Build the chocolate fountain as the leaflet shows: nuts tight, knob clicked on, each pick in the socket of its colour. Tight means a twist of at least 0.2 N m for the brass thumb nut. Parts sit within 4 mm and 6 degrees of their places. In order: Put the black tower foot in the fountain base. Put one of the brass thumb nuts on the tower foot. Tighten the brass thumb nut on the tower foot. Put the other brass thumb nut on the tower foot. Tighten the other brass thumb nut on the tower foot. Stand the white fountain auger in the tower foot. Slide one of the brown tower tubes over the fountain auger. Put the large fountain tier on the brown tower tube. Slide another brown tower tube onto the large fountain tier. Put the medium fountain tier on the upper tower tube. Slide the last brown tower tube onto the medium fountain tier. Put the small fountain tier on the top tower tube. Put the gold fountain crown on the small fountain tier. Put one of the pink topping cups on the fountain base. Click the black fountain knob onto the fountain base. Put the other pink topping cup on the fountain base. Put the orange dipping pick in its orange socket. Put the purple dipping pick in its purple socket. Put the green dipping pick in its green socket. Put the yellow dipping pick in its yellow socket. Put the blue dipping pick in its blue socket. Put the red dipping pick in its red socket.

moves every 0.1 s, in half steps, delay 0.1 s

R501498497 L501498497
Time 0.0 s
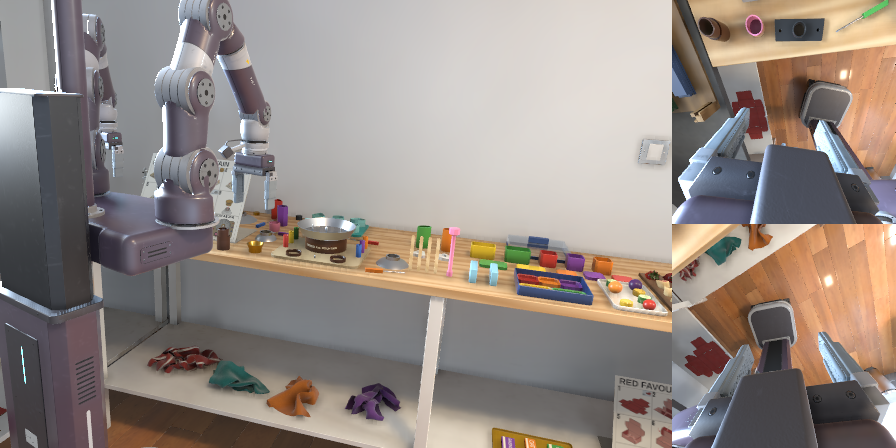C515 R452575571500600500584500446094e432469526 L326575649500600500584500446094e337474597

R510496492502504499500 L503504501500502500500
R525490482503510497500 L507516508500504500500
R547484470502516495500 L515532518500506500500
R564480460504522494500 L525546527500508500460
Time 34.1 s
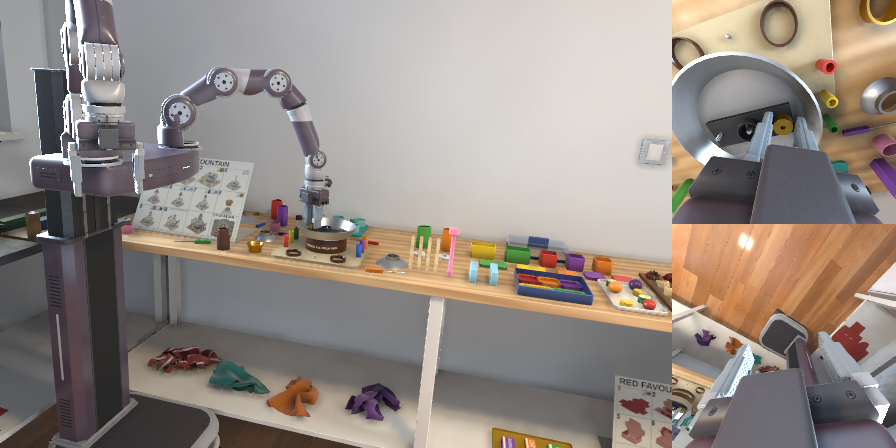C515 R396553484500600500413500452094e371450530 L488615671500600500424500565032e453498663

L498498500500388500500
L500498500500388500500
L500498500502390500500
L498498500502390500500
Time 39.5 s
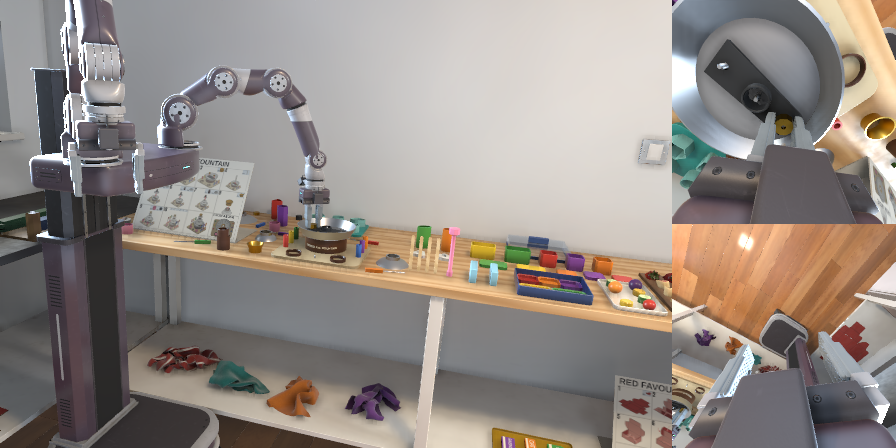C515 R396553484500600500413500452094e371450530 L488615671501600500404501472026e453498663

L498500500500612500500
L498500500500610500500
L498500500500610500500
L498500500500604500510
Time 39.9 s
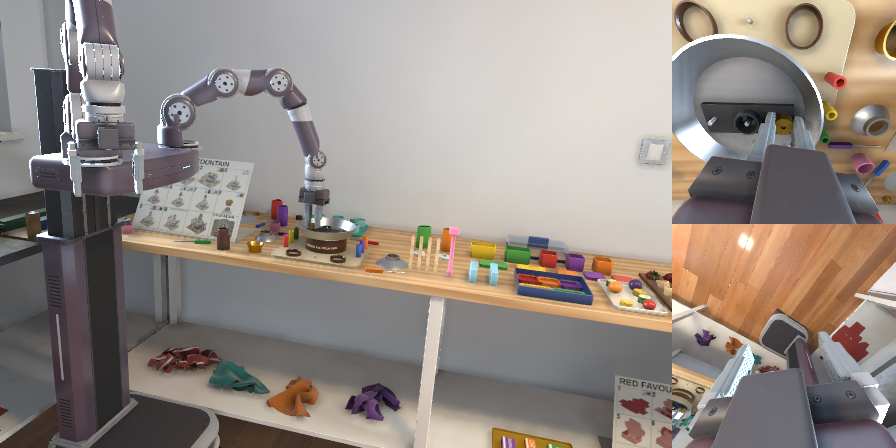C515 R395553484500600500412500452094e371450530 L488615671501600500414501551026e454498663

L498500500500566500507
L498500500500518500500
L498498500500458500500
L498498500502414500500
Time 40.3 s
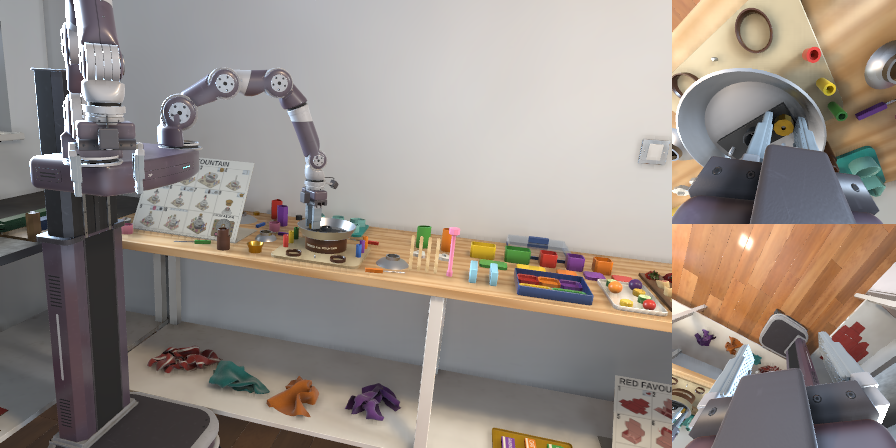C515 R396553484500600500413500452094e371450530 L488615671500600500447500585033e454498663

L498498502502392500500
L498498500500388498500
L498498500500390498500
L500498500500390500500
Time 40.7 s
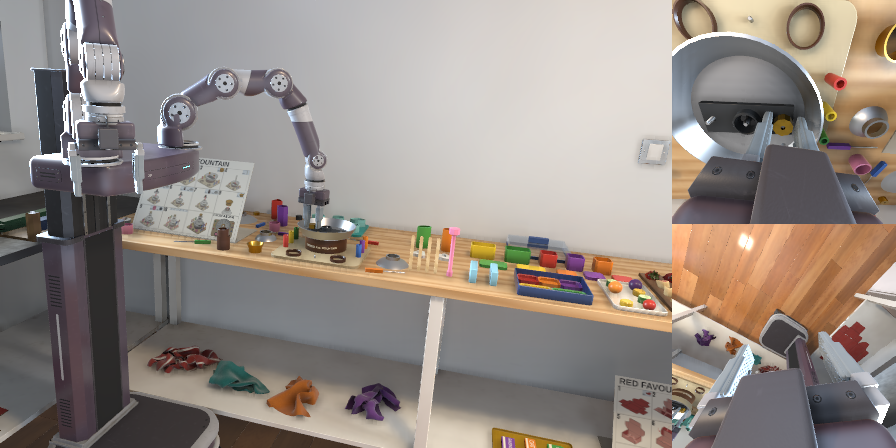C515 R396553484500600500412500452094e371450530 L487615671500600500405500530033e454498663

L500496500500388500500
L498498500500388500500
L498498500500390500500
L498498500500390500500
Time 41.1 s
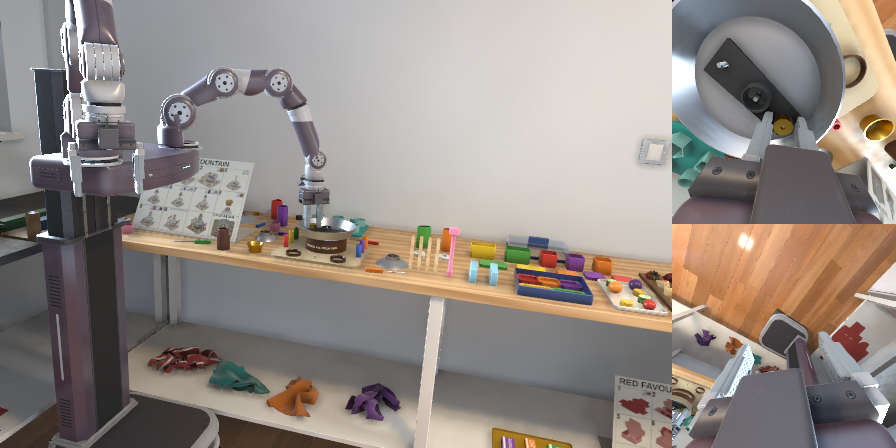C515 R396553484500600500412500452094e371450530 L488615671500600500408500461033e453498663

L498498500500390500500
L498498500500388500500
L498498500500388498500
L498498500500388498500
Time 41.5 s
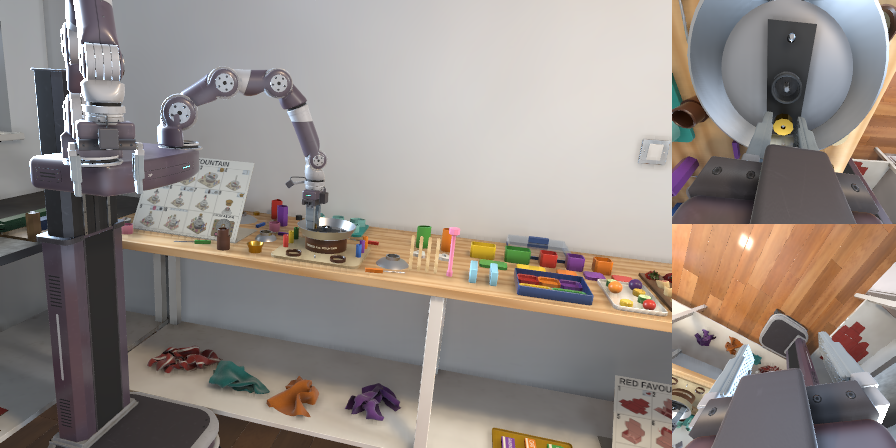C515 R396553484500600500413500452094e371450530 L488615671500600500474500404033e453498663

L498498500500390500500
L498498500500390500500
L498498500500388500500
L498498500500388500500
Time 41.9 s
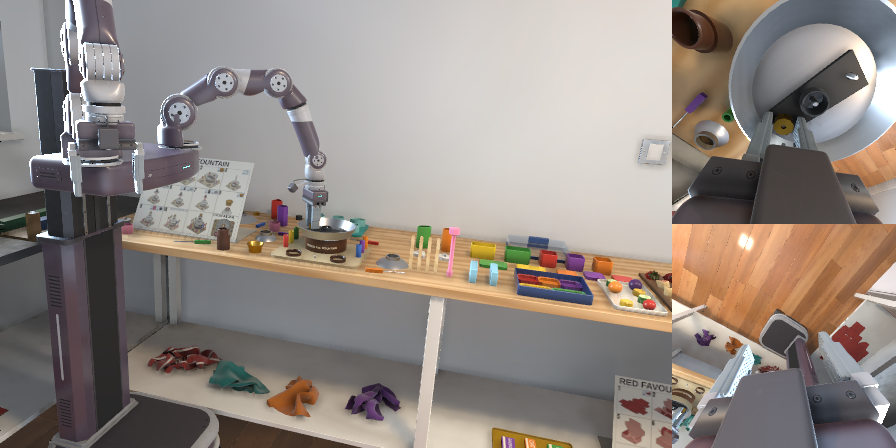C515 R396553484500600500412500452094e371450530 L488615671500600500551500414033e453498663

L498498500500388500500
L498498500500390498500
L500498500500390498500
L498498500500388500500
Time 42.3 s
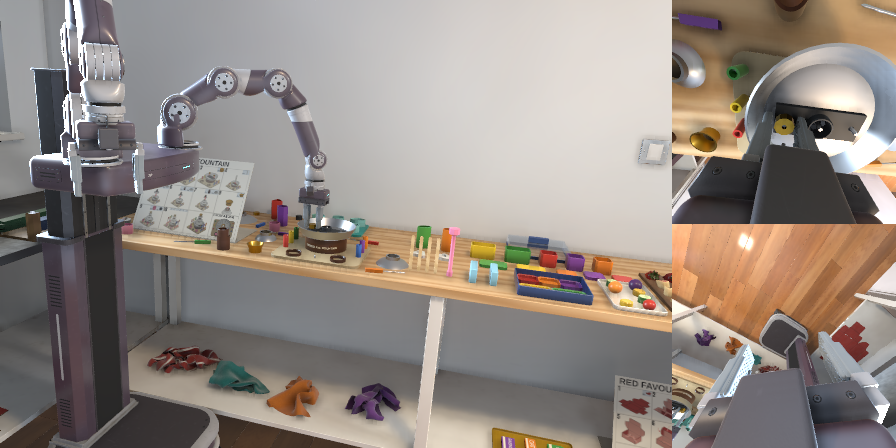C515 R396553484500600500412500452094e371450530 L488615671500600500598500478033e453498663

L498500500500388500500
L498500500500390498500
L498498500500390498500
L498498500500388500500
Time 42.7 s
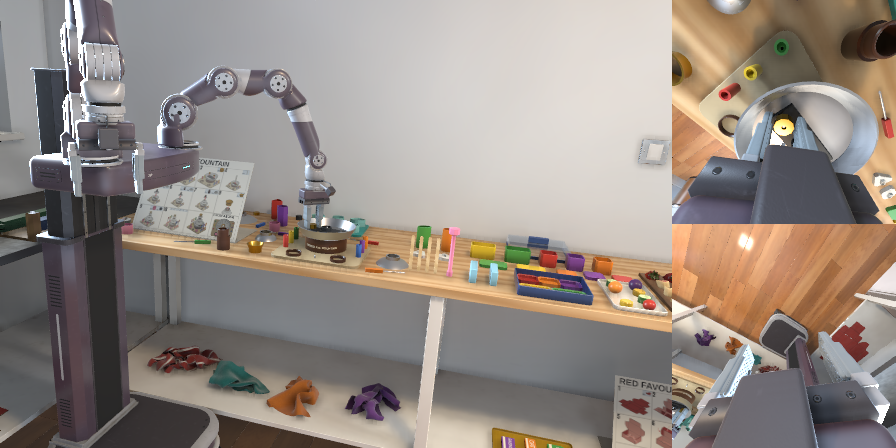C515 R396553484500600500413500452094e371450530 L488615671500600500583500555033e453498663

L498498500500388500500
L498498500500398500483
L498498500500434500500
hold
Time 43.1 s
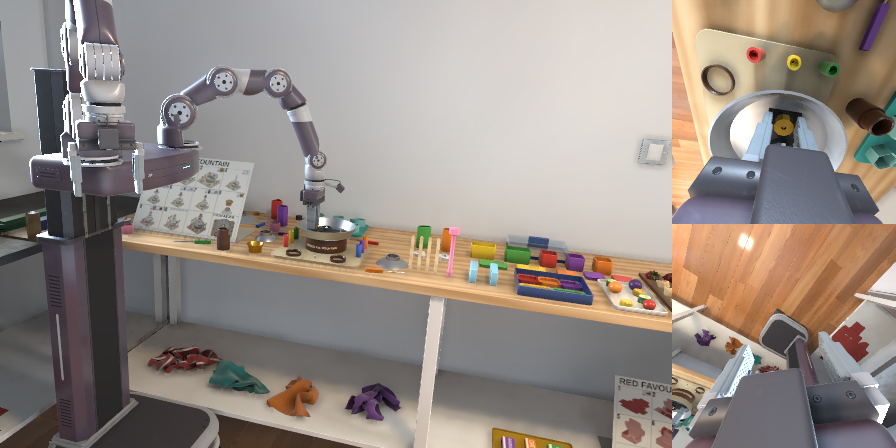C515 R396553484500600500412500452094e371450530 L488615671500600500519500598031e453498663

hold
hold
hold
hold
L498498500500544500500
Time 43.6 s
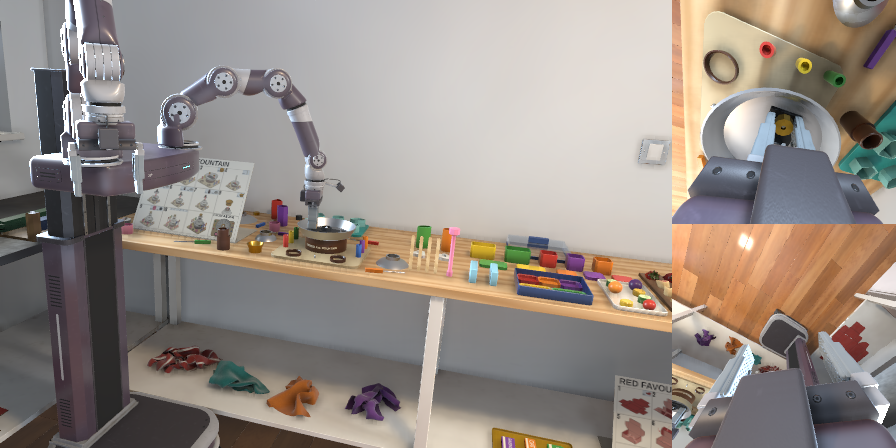C515 R396553484500600500412500452094e371450530 L488615671500600500509500600026e453498663

L498498500500590500500
L498498500500610500500
L498498500500610500500
L498498500500612500500
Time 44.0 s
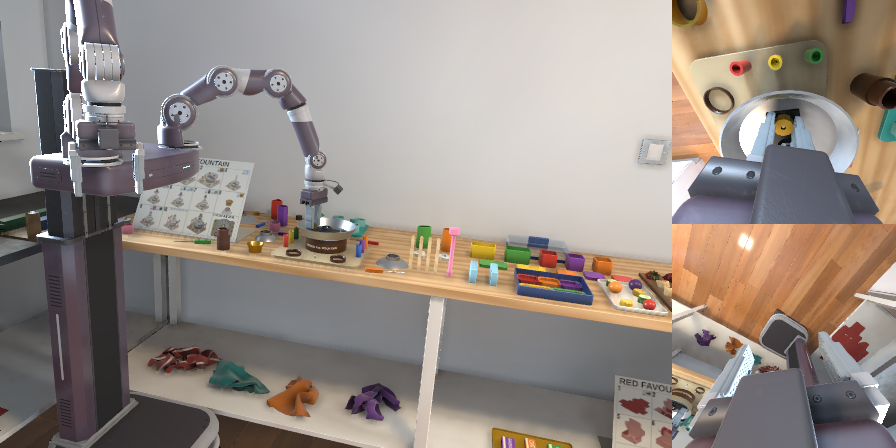C515 R396553485500600500413500452094e371450530 L488615671500600500564500577026e453498663

L498498500500612500500
L498498500500610500500
L498498500500610500500
Re500502500 L498498500500612500500e506496502
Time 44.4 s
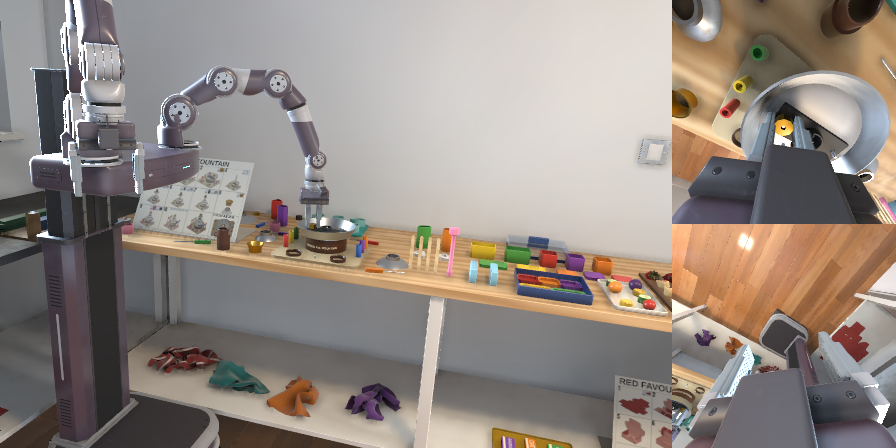C515 R396553485500600500413500452094e371450530 L488615671500600500599500516026e453498663

L498498498500612500500
L498498498500610500500
L496498500500610500500
L496498500500612500500
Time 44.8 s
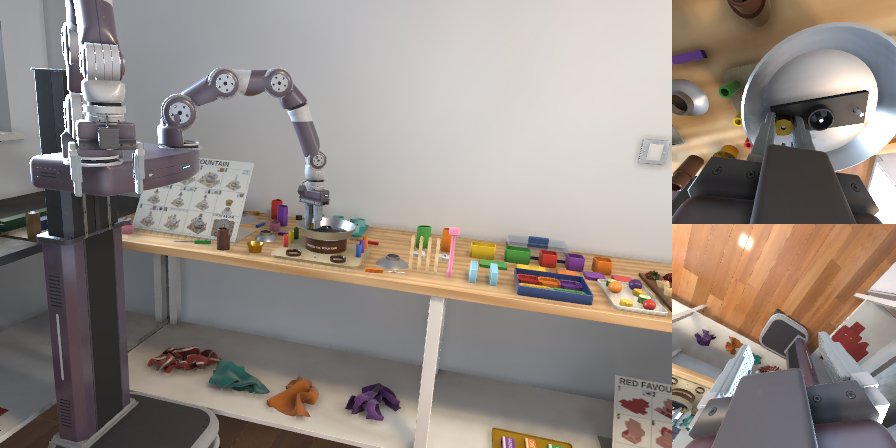C515 R396553485500600500413500452094e371450530 L488615671501600500580500440026e454498663

L496498500500612500500
L496498500500610500500
L496498500500610500500
L496498500500610500500
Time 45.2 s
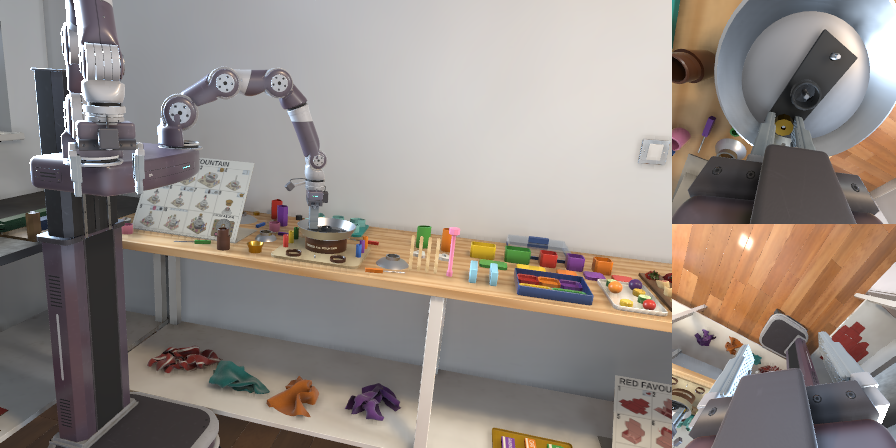C515 R396553484500600500412500452094e371450530 L488615671501600500502500400026e454498663

L496498500500612500500
L496498500500612500500
L496498500500612500500
L496498500500610500500
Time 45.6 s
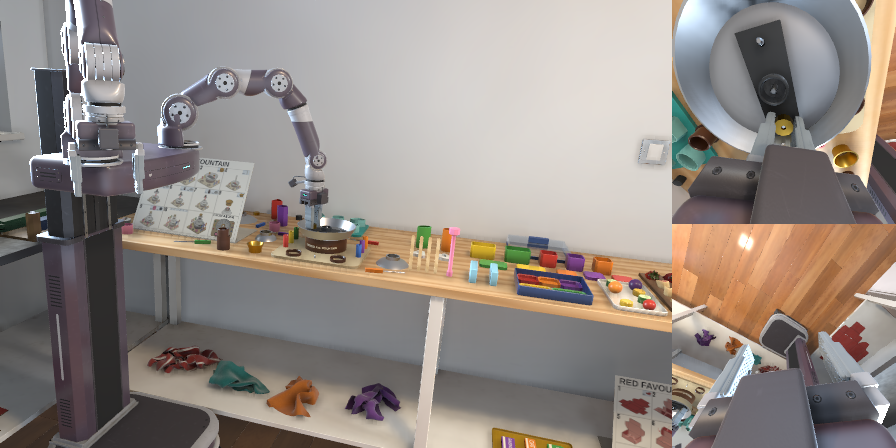C515 R396553484500600500412500452094e371450530 L488615671501600500429500429026e453498663

L496498500502610500500
L496498500502612500500
L498498502500612500500
L498496502500612500500
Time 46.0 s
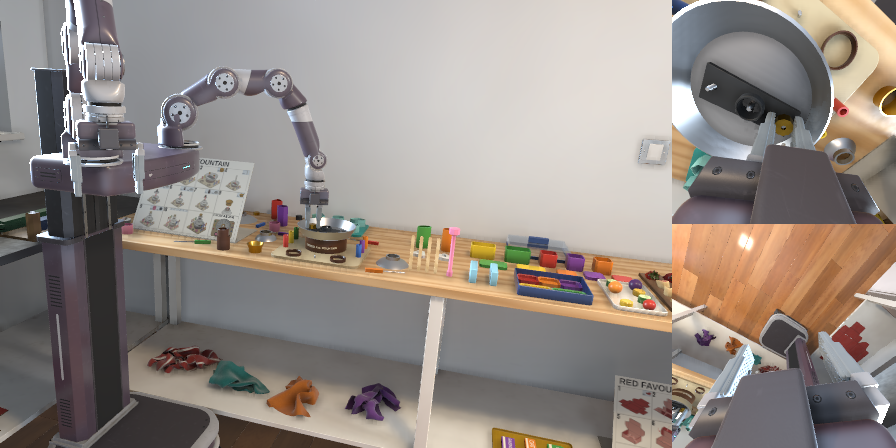C515 R396553485500600500413500452094e371450530 L488615671501600500400501503026e453498663

L498496502500610500500
L498496502500610500500
L498496502502604500510
L498496500502566500507
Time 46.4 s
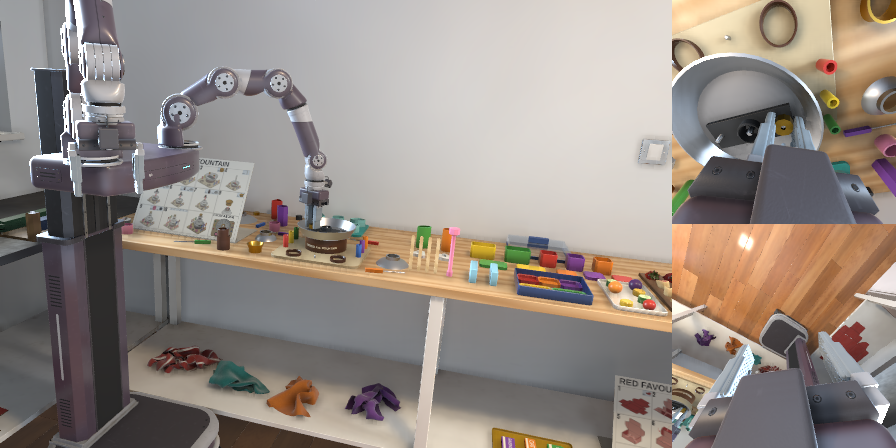C515 R396553484500600500412500452094e371450530 L488615671501600500432500573028e453498663

L498498500500518500500
L498498500500460500500
L498498500500414500500
L498498500500392500500
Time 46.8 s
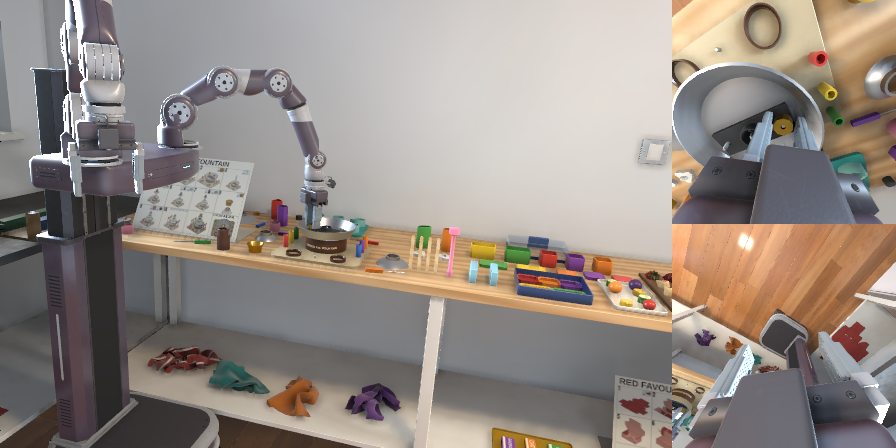C515 R396553485500600500413500452094e371450530 L488615671501600500431500573033e453498663

L498498500500388500500
L498498500500388500500
L498498500500388500500
L498498500500390500500
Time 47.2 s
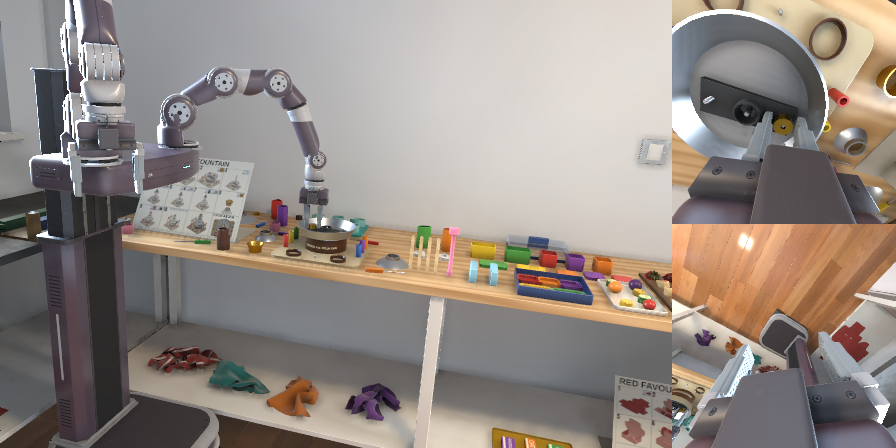C515 R396553484500600500413500452094e371450530 L488615671500600500400500500033e453498663

L498498500500390498500
L498500500500390498500
L498500500500388500500
L498498500500388500500
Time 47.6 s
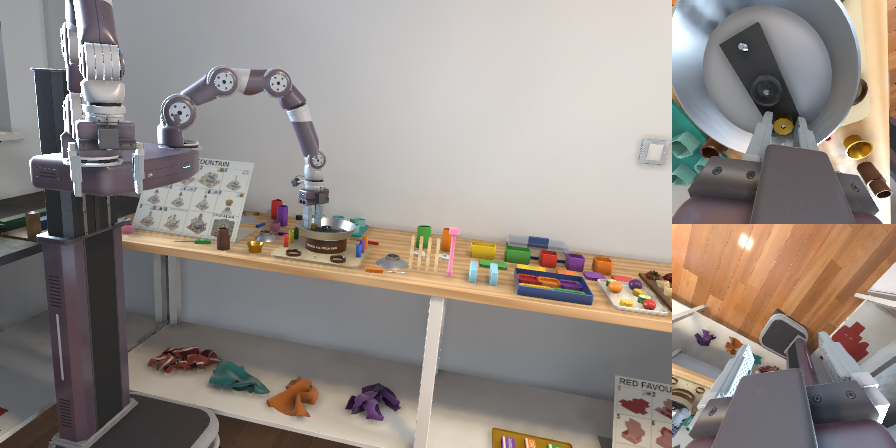C515 R396553484500600500412500452094e371450530 L487615671501600500430501428033e453498663

L498498500500390500500
L498498500500390500500
L498498500500390500500
L500498500500388500500
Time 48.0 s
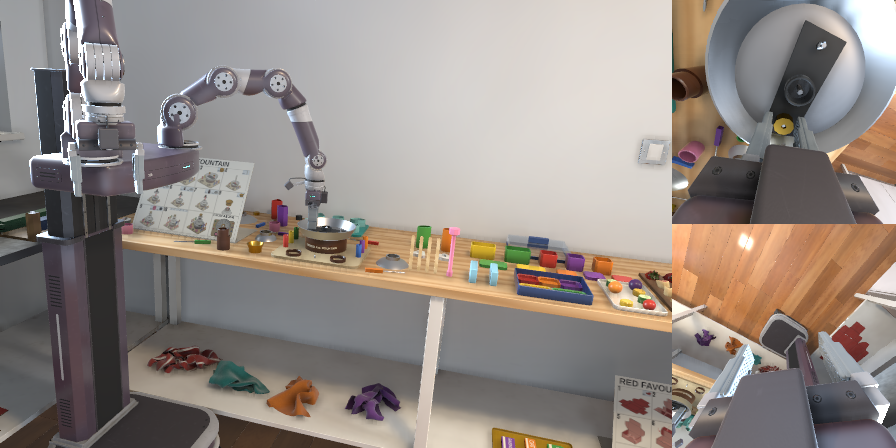C515 R396553484500600500413500452094e371450530 L487615671500600500504500400033e453498663

L500498500500388498500
L498498500500390498500
L498498500500390500500
Re500502500 L498498500500388500500e506496502
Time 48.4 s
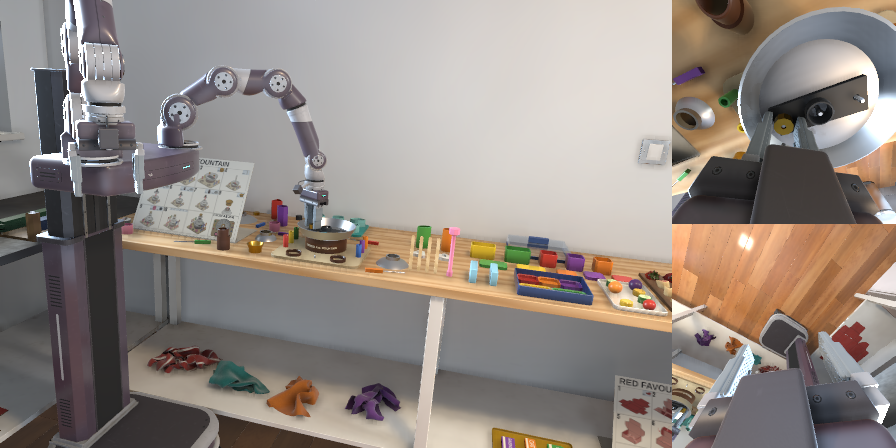C515 R396553484500600500413500452094e371450530 L488615671500600500575500434033e453498663

L498498500500388498500
L498498500500390498500
L498498500500390500500
L498498500500388500500
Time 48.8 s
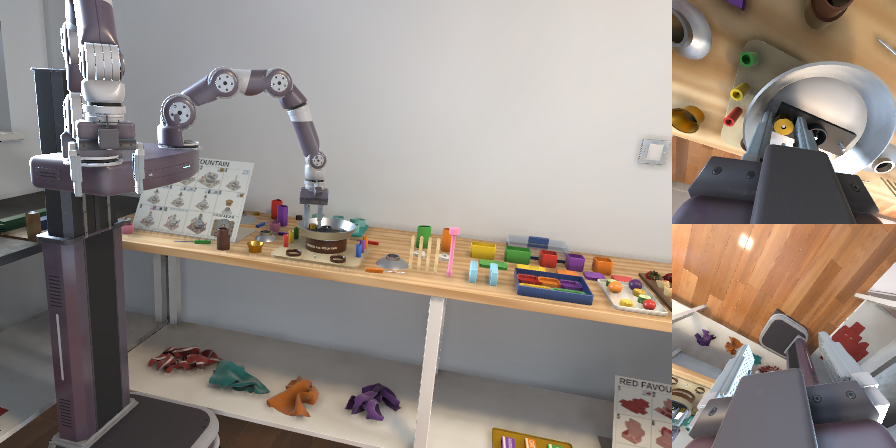C515 R396553484500600500413500452094e371450530 L488615671500600500600500508033e454498663

L498498500500388500500
L498498500500390498500
L498498500500390498500
L498498500500388500500
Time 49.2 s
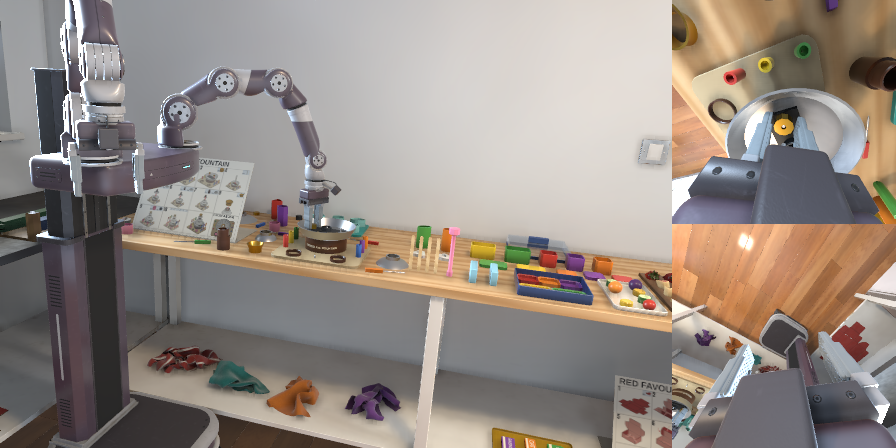C515 R396553484500600500412500452094e371450530 L487615671500600500563500578033e454498663

L500498500500396500483
L498498500500434500500
hold
hold
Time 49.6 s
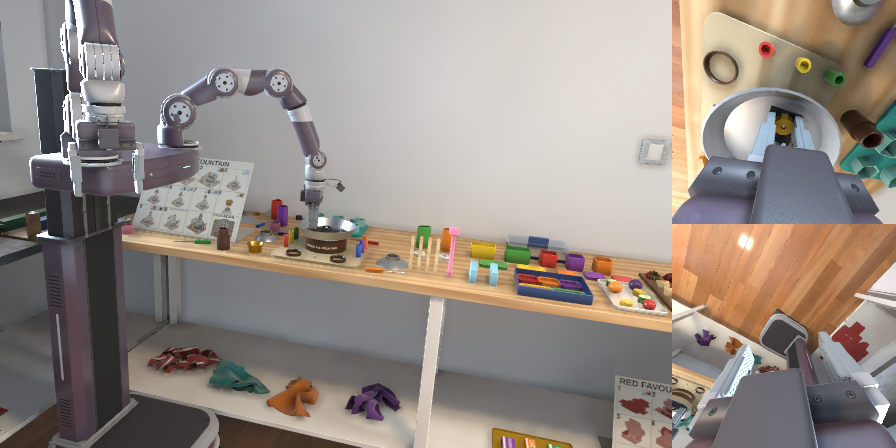C515 R396553484500600500412500452094e371450530 L488615671500600500508500600025e454498663

L498498500
hold
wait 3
L498498500500544500500
L498498500500590500500
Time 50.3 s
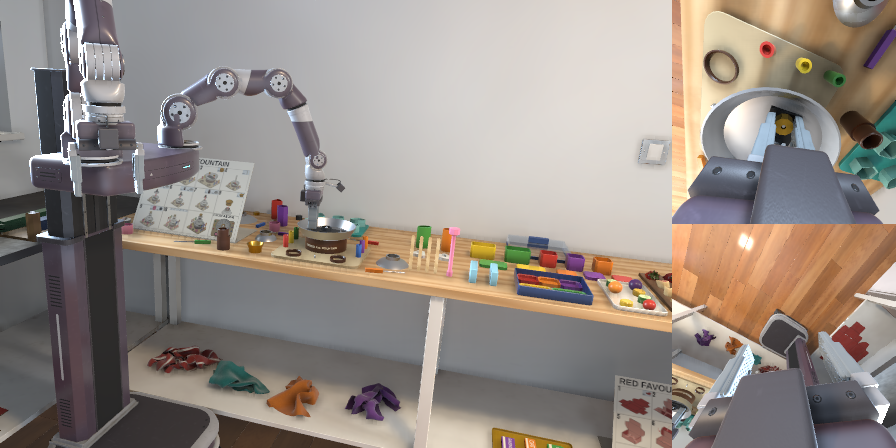C515 R396553484500600500412500452094e371450530 L488615671500600500512500599025e454498663

L498498500500610500500
L498498500500610500500
L498498500500610500500
L498498500500612500500
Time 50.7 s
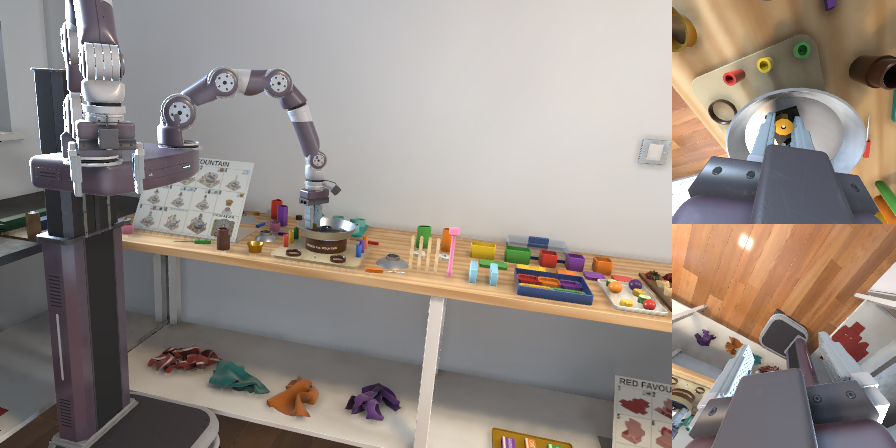C515 R396553485500600500413500452094e371450530 L488615671500600500578500562025e453498663

L498498500500612500500
L498498500500610500500
L498498500500610500500
L498498500500610500500
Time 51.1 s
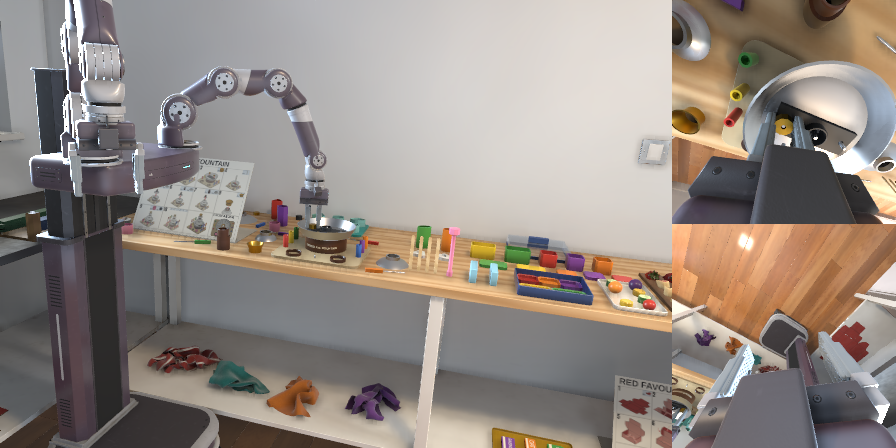C515 R396553485500600500412500452094e371450530 L488615671500600500599500487025e453498663

L498500500500612500500
L498500500500612500500
L498500500500612500500
L498500500500610500500
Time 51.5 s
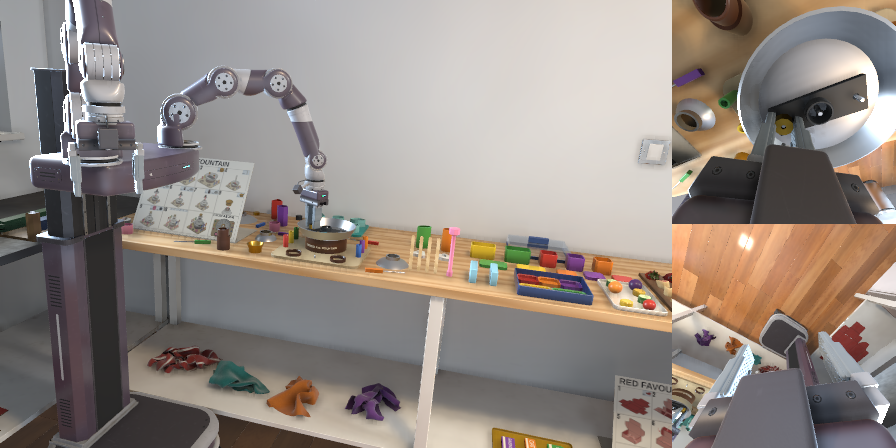C515 R395553484500600500412500452094e371450530 L488615671501600500559500419025e453498663

L498500500500610500500
L496500500500610502500
L496500500500612502500
L496500500500612500500
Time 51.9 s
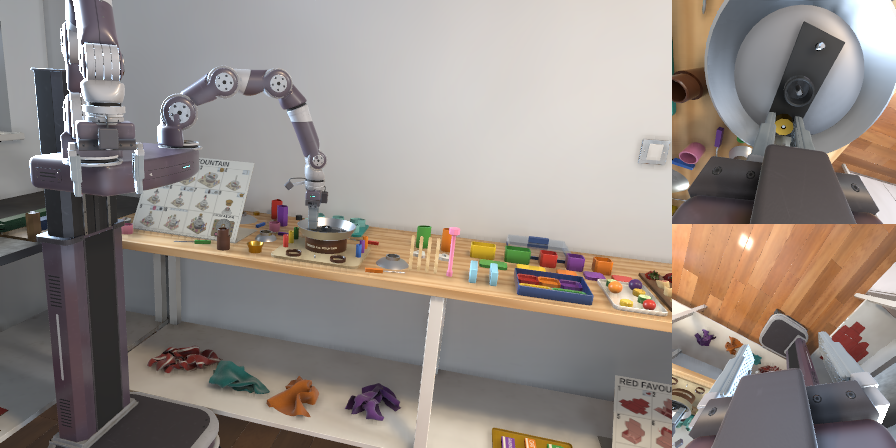C515 R396553484500600500412500452094e371450530 L488615671501600500493500400025e453498663

L498500500500610500500
L498500500500610500500
L498500500500612500500
L498500500500612500500
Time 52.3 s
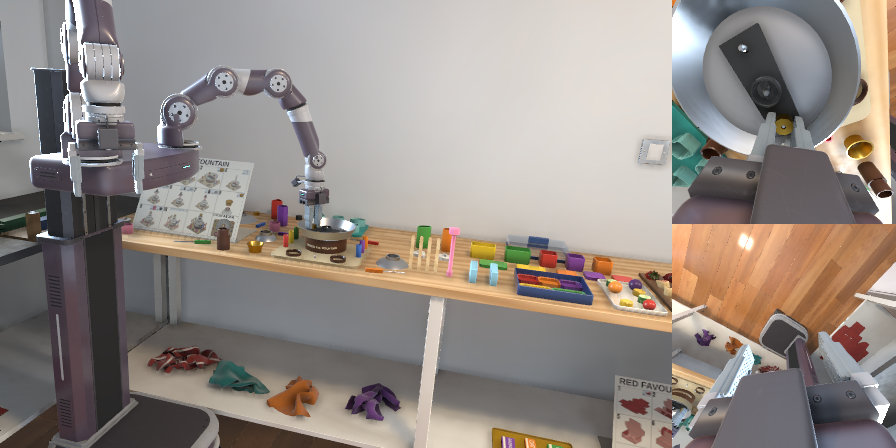C515 R395553484500600500412500452094e371450530 L488615671501600500417501445025e453498663

L498500500500610500500
L498500500500610500500
L498500500502612500500
L498500500502612500500
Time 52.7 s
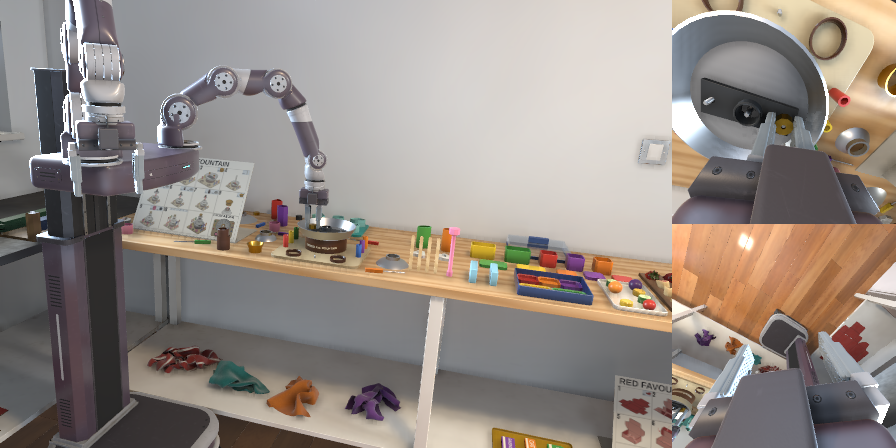C515 R396553484500600500412500452094e371450530 L488615671501600500402501522025e453498663

L498500500500612502500
L498500500500604502500
L498500500500566500500
hold
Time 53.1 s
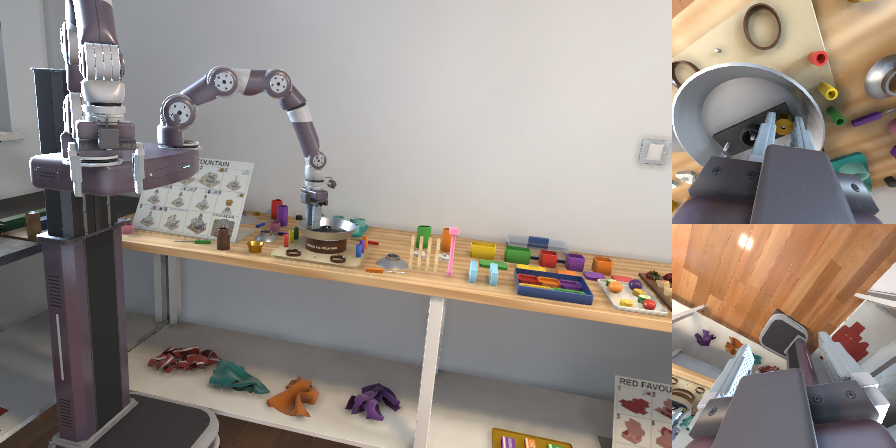C515 R396553485500600500413500452094e371450530 L488615671500600500444500583025e453499663

hold
hold
L498500500500500500510
L498500500500492500508
L498500500500458500500
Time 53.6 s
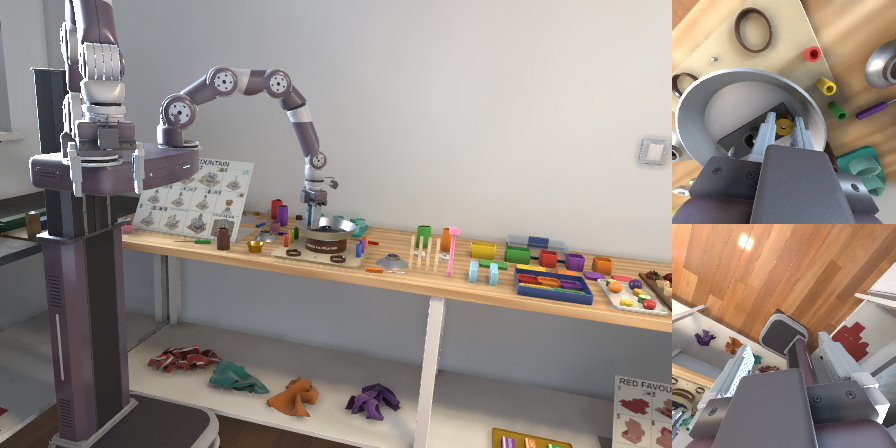C515 R396553484500600500412500452094e371450530 L488615671500600500448500586027e453499663

L498498500502422498500
L498496500502404498500
L498496500500402500500
L498498500500402500500
